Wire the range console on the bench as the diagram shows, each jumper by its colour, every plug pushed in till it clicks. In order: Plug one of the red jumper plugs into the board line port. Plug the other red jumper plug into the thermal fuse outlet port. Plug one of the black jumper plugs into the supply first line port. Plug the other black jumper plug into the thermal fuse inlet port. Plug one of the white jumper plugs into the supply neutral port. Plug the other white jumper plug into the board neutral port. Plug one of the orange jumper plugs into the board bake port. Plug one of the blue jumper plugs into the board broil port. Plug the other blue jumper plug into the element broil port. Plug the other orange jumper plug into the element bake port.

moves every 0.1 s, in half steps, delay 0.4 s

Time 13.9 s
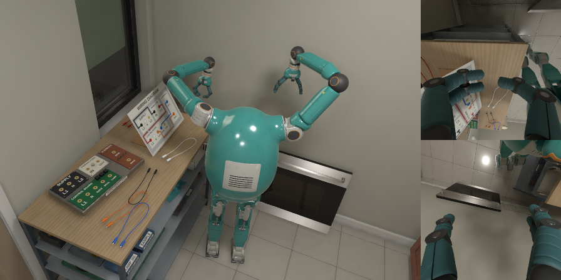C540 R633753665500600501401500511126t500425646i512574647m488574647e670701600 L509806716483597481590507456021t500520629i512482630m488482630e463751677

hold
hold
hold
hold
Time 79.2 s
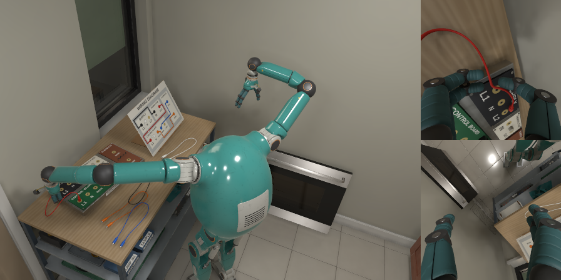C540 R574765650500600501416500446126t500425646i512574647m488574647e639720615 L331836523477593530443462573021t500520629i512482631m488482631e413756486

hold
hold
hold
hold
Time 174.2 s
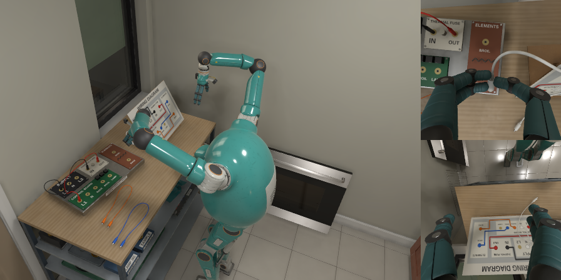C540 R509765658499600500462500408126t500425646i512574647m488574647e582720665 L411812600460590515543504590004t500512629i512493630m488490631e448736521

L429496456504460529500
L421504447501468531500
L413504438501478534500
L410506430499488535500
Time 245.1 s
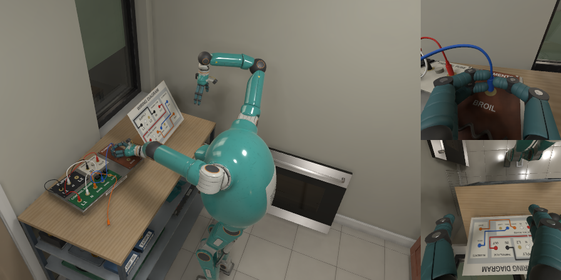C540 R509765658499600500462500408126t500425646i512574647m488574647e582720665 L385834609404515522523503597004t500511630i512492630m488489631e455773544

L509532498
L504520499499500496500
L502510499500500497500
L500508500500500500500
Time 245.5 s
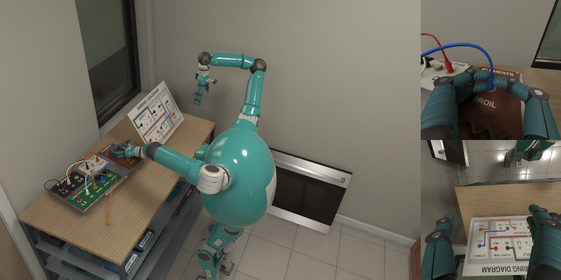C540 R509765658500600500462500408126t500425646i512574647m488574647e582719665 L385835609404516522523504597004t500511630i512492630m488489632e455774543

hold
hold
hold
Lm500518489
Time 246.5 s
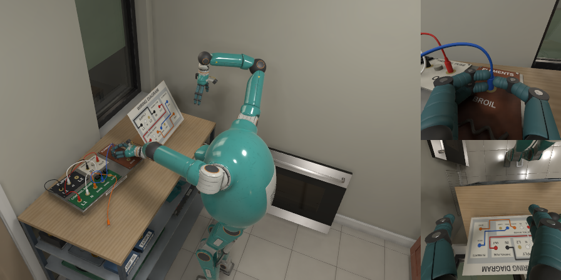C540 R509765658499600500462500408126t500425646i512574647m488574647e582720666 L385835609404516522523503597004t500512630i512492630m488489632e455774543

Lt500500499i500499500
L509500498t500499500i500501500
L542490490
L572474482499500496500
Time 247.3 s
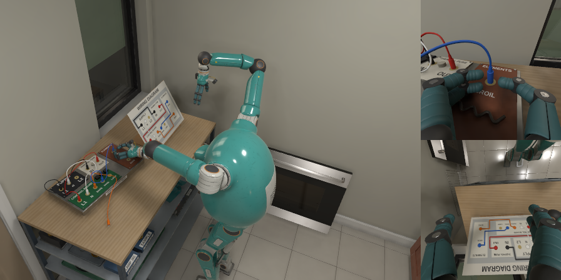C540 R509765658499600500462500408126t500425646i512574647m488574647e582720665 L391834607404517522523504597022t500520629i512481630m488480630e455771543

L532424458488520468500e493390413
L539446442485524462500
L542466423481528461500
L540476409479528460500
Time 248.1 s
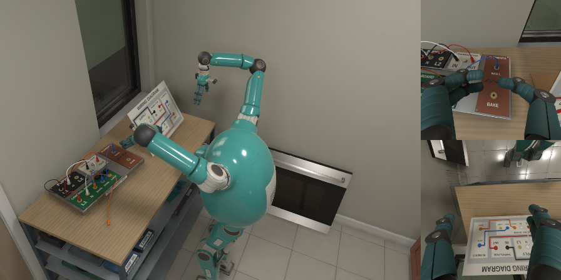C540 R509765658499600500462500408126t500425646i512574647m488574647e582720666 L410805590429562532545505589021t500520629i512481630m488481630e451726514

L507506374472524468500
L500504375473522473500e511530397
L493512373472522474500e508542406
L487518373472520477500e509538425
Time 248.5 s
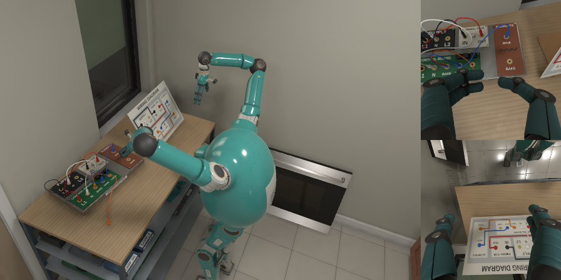C540 R509765658499600500462500408126t500425646i512574647m488574647e582719665 L417802565455584530563506578021t500520629i512481630m488481630e455715487

L483520377473520478500e511530445
L478526381473520481500e508524461
L471534385473518484500e501534467
L466546389473516484500
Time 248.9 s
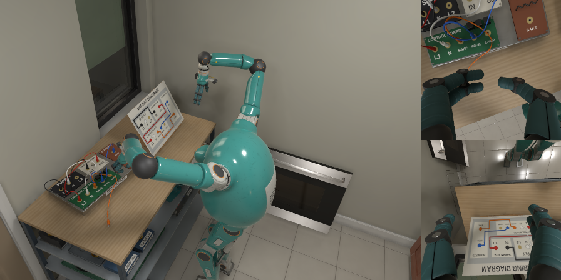C540 R509765658499600500462500408126t500425646i512574647m488574647e582720666 L417804538477596518576506564021t500520629i512481630m488481630e458720465

L463558397475516487500
L462568408476516491500
L467586426479512492500
L472592450485510495500e469550514
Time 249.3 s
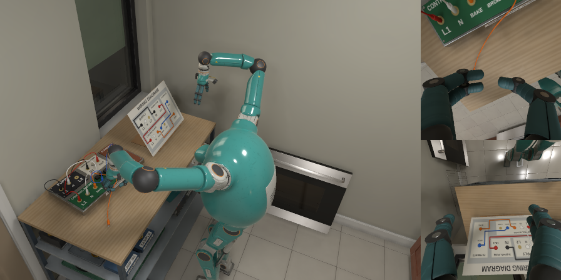C540 R509765658499600500462500408126t500425646i512574647m488574647e582719665 L412811511492600501585506552021t500520629i512481630m488481630e460727454

L482588470e474546512
L491570487
L497536497
L502514499
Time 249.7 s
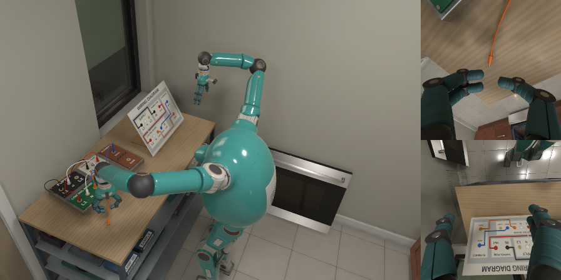C540 R509765658499600500462500408126t500425646i512574647m488574647e582720665 L405827492499599486591506541021t500520629i512481630m488481630e456735455

L501502502500500500500
hold
L500502503499500498500
L499510511493504498500
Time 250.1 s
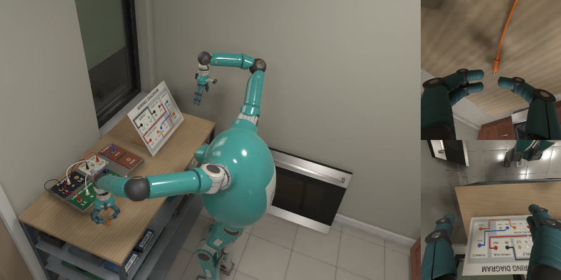C540 R509765658499600500462500408126t500425646i512574647m488574647e582719665 L403840489499599484592507540021t500520629i512481630m488481630e452742457

L500520518489508496500
L502524520488508495500
L500526516489508496500
L499526508493506498500
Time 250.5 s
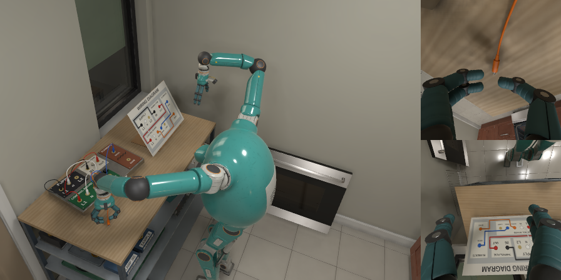C540 R509765658499600500462500408126t500425646i512574647m488574647e582719665 L403840490500599483592507539021t500520629i512481630m488481630e451743457

L501526504
L501524502
L500520500
L498512501
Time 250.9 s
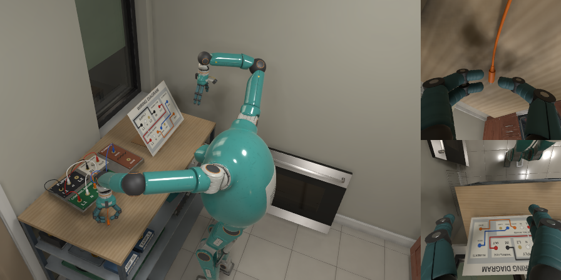C540 R509765658499600500462500408126t500425646i512574647m488574647e582719665 L403845494501597475594507533021t500520629i512481630m488481630e447745465

hold
hold
hold
Lt500495499i500503500m500504499
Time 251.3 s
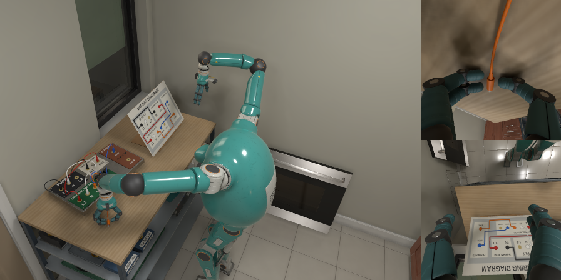C540 R509765658499600500462500408126t500425646i512574647m488574647e582719665 L403849494501597474594507533021t500520629i512482630m488481630e445748467

Lt500489495i500509497m500510496
Lt500484491i500514494m500514493
Lt500486492i500512495m500513494
Lt500488494i500510497m500511495
L502502499m500512495
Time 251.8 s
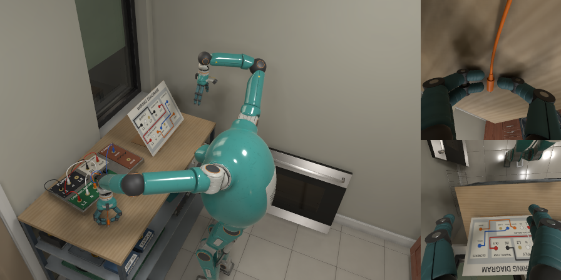C540 R509765658500600500462500408126t500425646i512574647m488574647e582719665 L403850494501597475594507532017t500517628i512483629m488483630e445748467

Lt500487492i500510496m500513495
Lt500486491i500511496m500514494
Lt500485491
hold
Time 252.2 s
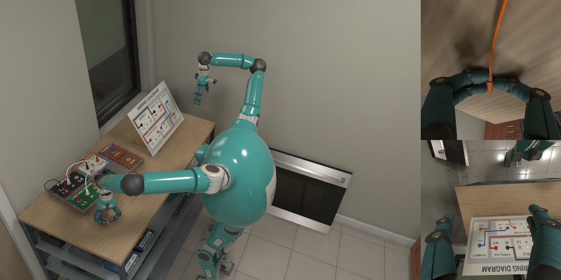C540 R509765658499600500462500408126t500425646i512574647m488574647e582719665 L403850494501597475594507532005t500511627i512490627m488487628e445748467

Lt500484490i500511495m500515493
hold
hold
hold
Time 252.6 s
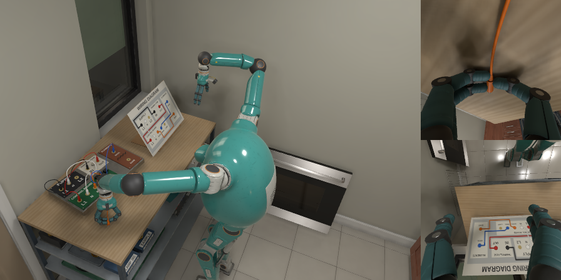C540 R509765658499600500462500408126t500425646i512574647m488574647e582719665 L403850494501597475594507532004t500511628i512491628m488488629e445748467

hold
Lt500484489i500512494m500516492
hold
hold
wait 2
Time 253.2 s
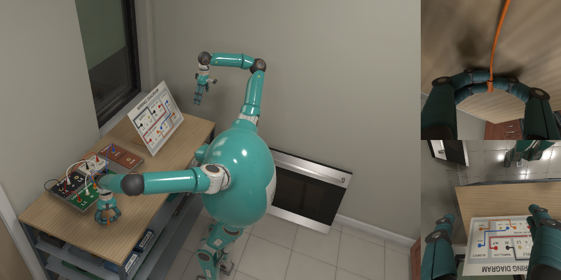C540 R509765658499600500462500408126t500425646i512574647m488574647e582719665 L403850494501597475594507532004t500511628i512491628m488488630e445748467

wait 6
L501466510499498498500
L500426527502492499500
L496408556511480504500t500484489i500511494m500515492e511456504
L495416579521470508500t500487492i500509496m500512494e508462509
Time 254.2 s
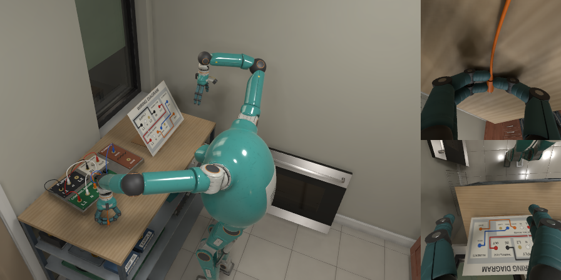C540 R509765658499600500462500408126t500425646i512574647m488574647e582719665 L403850494501597475594507532004t500511628i512491628m488488630e445748467

L494430596523464511500e503468519
L492442606525464513500e500474527
L493452613524464516500e496478535
L494456617523464517500e497478542
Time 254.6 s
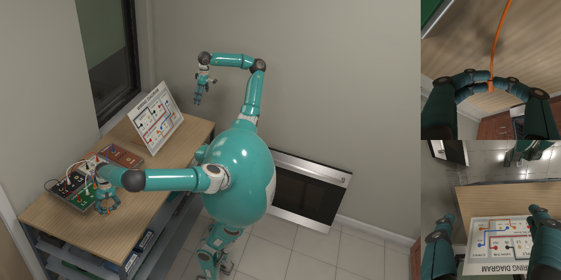C540 R509765658499600500462500408126t500425646i512574647m488574647e582720665 L403835503502598480590507543004t500511629i512491629m488489631e447742467

L495466616521464518500e494482551
L494468620521464521500e496478556
L495474619520466523500e497478566
L495474622520466525500e502476578
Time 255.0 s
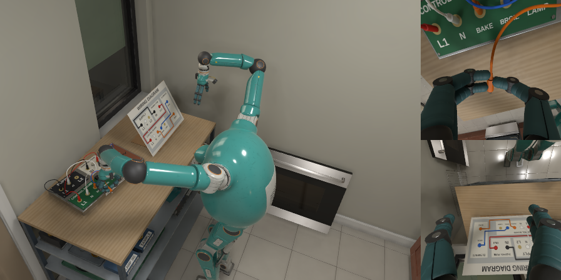C540 R509765658499600500462500408126t500425646i512574647m488574647e582720666 L401822527494600498574506567004t500511629i512491630m488489631e447736472

L498478622518464530500
L499482620516462531500
L501486616516464534500
L501488613515466538500
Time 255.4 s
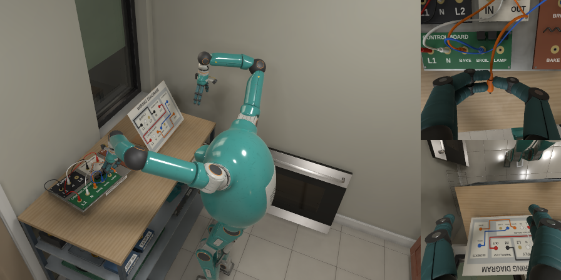C540 R509765658500600500462500408126t500425646i512574647m488574647e582720666 L399815554477597509553505585004t500511629i512491630m488489631e446731485

L503492604513468539500t500486491i500510494m500513493
L507496593512470540500e544510623
L512502577508478546500
L517508559507488550500t500485489i500511493m500514492
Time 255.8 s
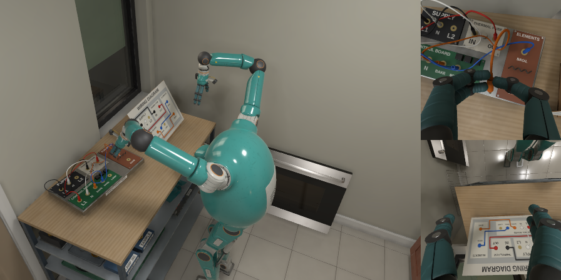C540 R509765658500600500462500408126t500425646i512574647m488574647e582719665 L398811580451587510527504596004t500511629i512491630m488489631e449727508

L523516533507494550500t500486490i500511494e528534566
L527526506507498550500t500487491i500510495m500513493e514544546
L531546478507500550500e499560533
L534556463506502546500e498568528
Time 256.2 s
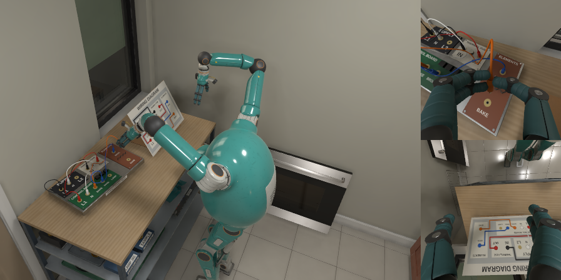C540 R509765658499600500462500408126t500425646i512574647m488574647e582720665 L400811599425566504508503600004t500511630i512491630m488489631e458729534

L525566465505502530500t500485490i500511494
L514560477503500516500t500486491i500510494
L506540489
hold
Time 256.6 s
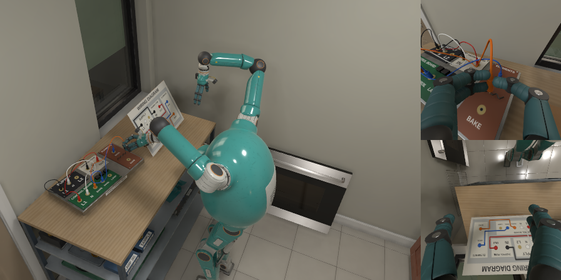C540 R509765658499600500462500408126t500425646i512574647m488574647e582720665 L405817598406534505506501600004t500511630i512491630m488489631e462738546

hold
hold
hold
hold
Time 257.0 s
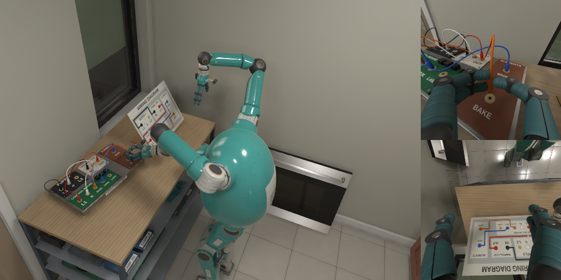C540 R509765658499600500462500408126t500425646i512574647m488574647e582719665 L408827594403523506506500600004t500511630i512491630m488489631e462750550

hold
hold
hold
hold
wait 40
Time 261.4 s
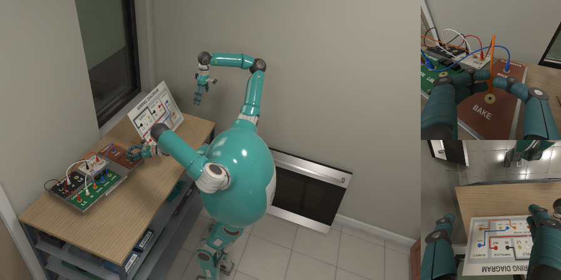C540 R509765658499600500462500408126t500425646i512574647m488574647e582719665 L408827594403524506506500600004t500511630i512491630m488489631e462750550

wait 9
L502508499500500506500
L503514500498500510500
L503514503498500513500
L501510502499500511500
L503514500499500508500
L500516500500500503500
L500516500
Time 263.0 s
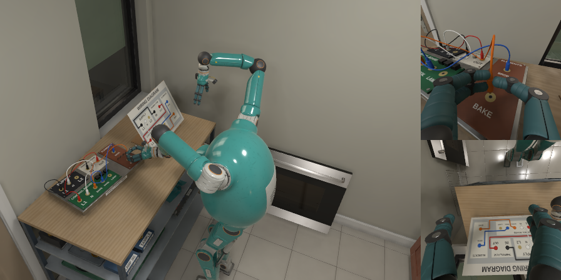C540 R509765658499600500462500408126t500425646i512574647m488574647e582719665 L409828594402520506506501600004t500511630i512491630m488489631e462753551

L500516500
L502518499499500498500
L506518498t500485489i500511493m500514492
L507524496498500494500t500483488i500512493m500515492
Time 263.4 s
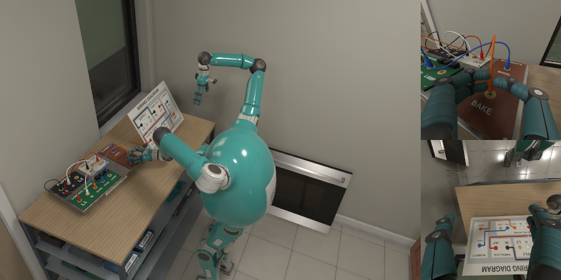C540 R509765658499600500462500408126t500425646i512574647m488574647e582719665 L409832594401514505506502600004t500511630i512491630m488489631e464758553

L507526496t500482486i500514492m500517490
L507530496498500494500t500481485i500514491m500517489
L507530496498500494500i500515491m500517489
Lt500480485
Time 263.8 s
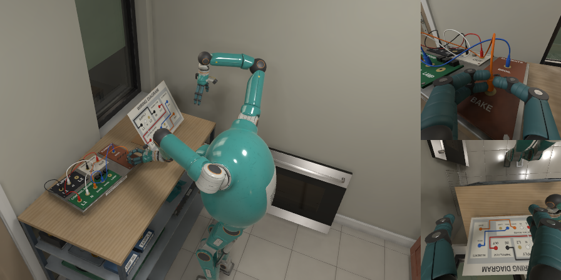C540 R509765658499600500462500408126t500425646i512574647m488574647e582719665 L409834594401514505506502600004t500511630i512491630m488489631e464760553

hold
L506518498499502496500
L502510499499502498500
L502508499499500498500
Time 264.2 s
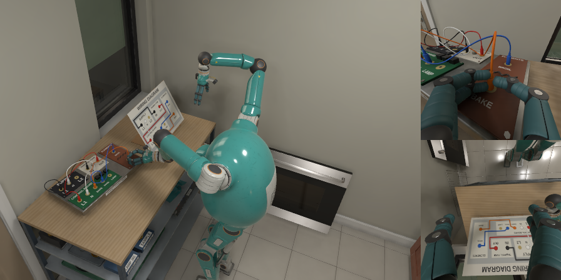C540 R509765658499600500462500408126t500425646i512574647m488574647e582719665 L409835594401515505505502600004t500512631i512492631m488489631e464762553

hold
hold
hold
Lt500484489i500511493m500514493
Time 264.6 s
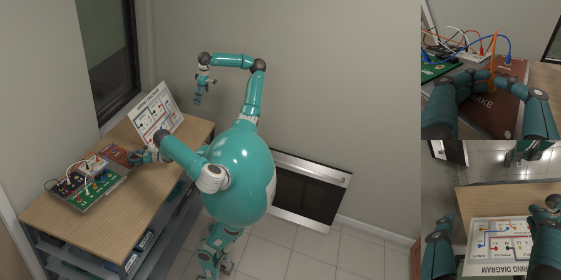C540 R509765658500600500462500408126t500425646i512574647m488574647e582719665 L409835594401515506506502600004t500512631i512492631m488489631e463761553

Lt500494497i500504498m500505498
Lt500501500i500499500m500499500
Lt500502500i500498500m500498500
Lt500504500i500496500m500496500
Lt500505500i500495500m500495500
Lt500508499i500490500m500493500
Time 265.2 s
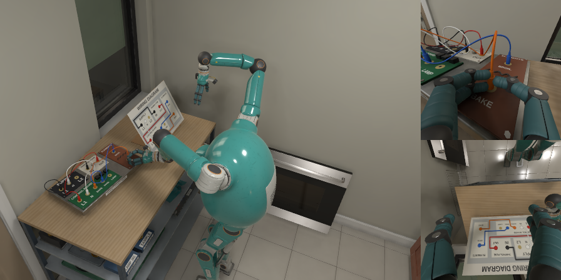C540 R509765658499600500462500408126t500425646i512574647m488574647e582719665 L409835594401515505506502600004t500512631i512492631m488489632e463761553

Lt500505499i500489500m500495499
Li500493500
Lt500500499i500498500
L507500499i500501500
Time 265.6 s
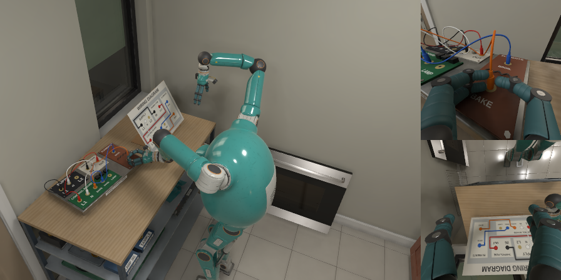C540 R509765658499600500462500408126t500425646i512574647m488574647e582719665 L409835594401515505506503600012t500516631i512488631m488485632e464761553

L543492497
L575476495500500497500m500499500
L565438496500500482500
L540404497499498469500m500501500
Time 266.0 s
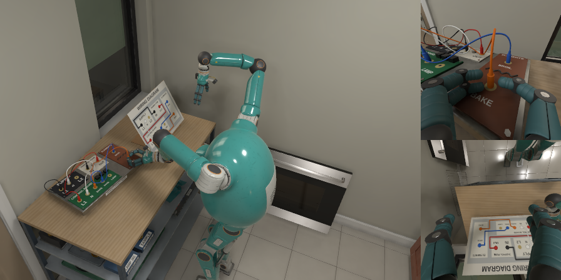C540 R509765658499600500462500408126t500425646i512574647m488574647e582719665 L409836594401516505506503600022t500520630i512480631m488482630e464762553

L518382500499498472500m500501500e498366449
L506378500499500477500e502378442
L502384499499498469500e497390423
L504398499499498456500
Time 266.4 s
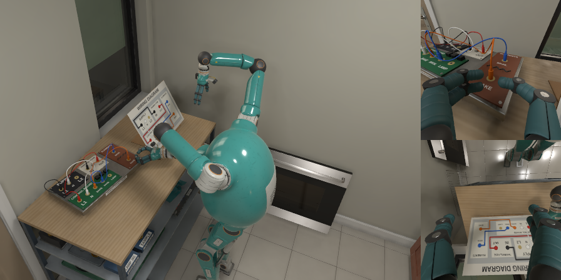C540 R509765658499600500462500408126t500425646i512574647m488574647e582720665 L422826593403525505506502600022t500520629i512481631m488481631e465752553

L507416499499500450500
L513438499499500453500
L524462500499500469500
L534478499500500484500
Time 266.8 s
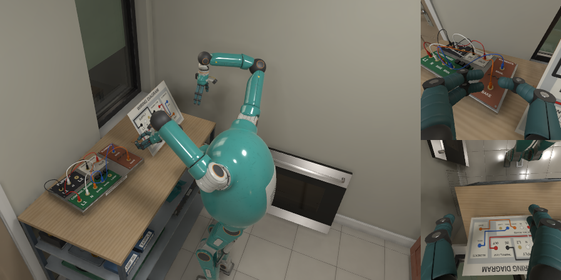C540 R509765658499600500462500408126t500425646i512574647m488574647e582720665 L424802593412547504505502600021t500520629i512481631m488482631e464725540

L526492499500500494500
hold
hold
hold
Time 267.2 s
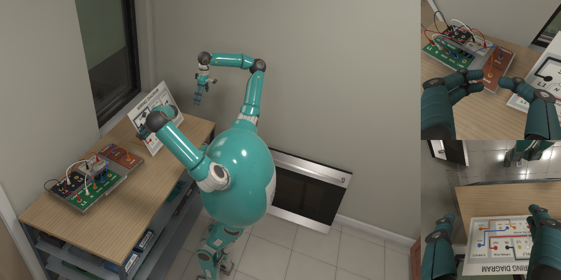C540 R509765658499600500462500408126t500425646i512574647m488574647e582720665 L429790593429570504506500600021t500520629i512481631m488482631e462715525

hold
hold
L500502500
hold
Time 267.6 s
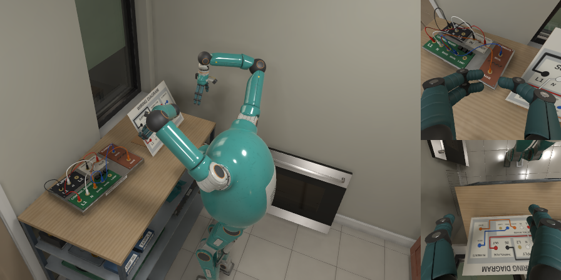C540 R509765658499600500462500408126t500425646i512574647m488574647e582720665 L431789593430571504506500600021t500520629i512481631m488482631e463714524

hold
L500502500
hold
hold
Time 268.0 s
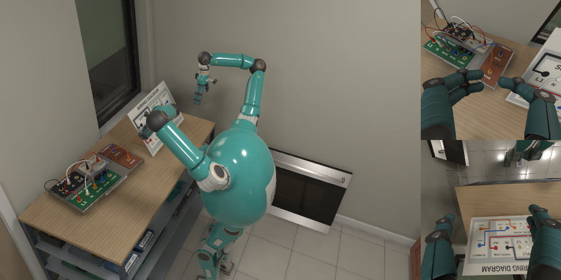C540 R509765658499600500462500408126t500425646i512574647m488574647e582720665 L431789593429571504506500600021t500520629i512481631m488482631e463714524

hold
hold
hold
hold
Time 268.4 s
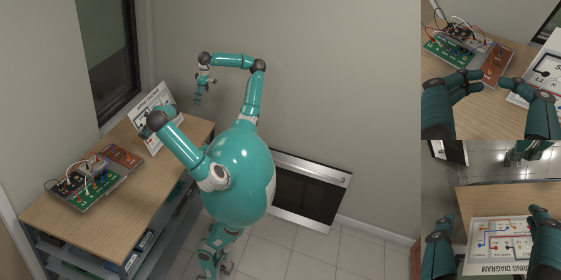C540 R509765658499600500462500408126t500425646i512574647m488574647e582720665 L431789593429571504506500600021t500520629i512481631m488482631e463714524

done
